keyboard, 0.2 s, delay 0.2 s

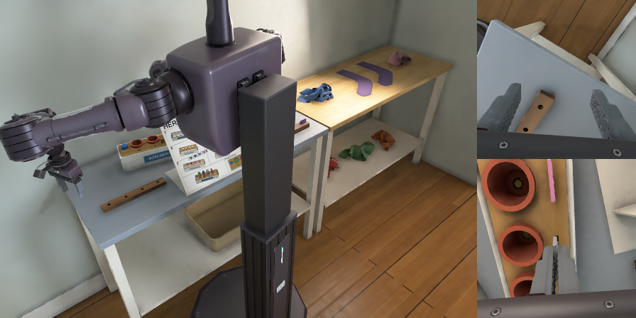R -338 857 1378, 0 100 0, 41 0 -91, 3. L -609 829 967, 0 100 0, -89 0 45, 75. Base. Camera 985, -2 59 81, 100 4 0

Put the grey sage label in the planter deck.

R> f4 w1 x3
